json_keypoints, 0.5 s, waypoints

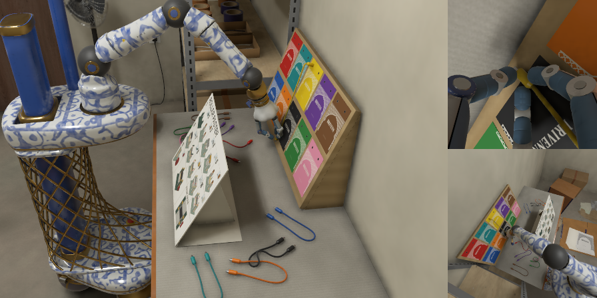R 683 -137 57, 38 0 -93, 93 0 38, 14, tips 0 -15 147, 13 7 147, -13 8 147. Base. Camera 328 -1496 963, 10 81 -57, 99 -12 -1
{"arm": {"points": [637.9, -136.2, 168.6, 667.2, -136.7, 51.0, 698.6, -136.7, 63.8], "thumb": [0.0, -15.1, 146.8], "index": [12.8, 7.5, 146.7], "middle": [-12.9, 7.7, 146.8]}, "base": [0.0, 0.0, 0.000]}

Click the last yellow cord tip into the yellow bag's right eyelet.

{"arm": {"points": [641.2, -135.7, 165.3, 668.9, -136.2, 47.0, 703.6, -136.3, 61.1], "thumb": [0.0, -16.7, 146.8], "index": [14.5, 8.3, 146.6], "middle": [-14.5, 8.5, 146.8]}, "base": [0.0, -0.1, 0.000]}
